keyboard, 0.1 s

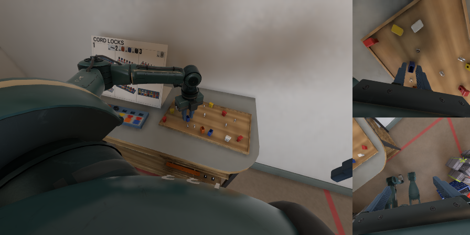R 336 249 51, 0 100 0, 77 0 -64, 110. L 53 474 433, 0 100 -1, 91 0 42, 25. Base. Head 40 48. Camera 1281, 0 74 67, 100 0 0

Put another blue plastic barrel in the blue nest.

L> x25
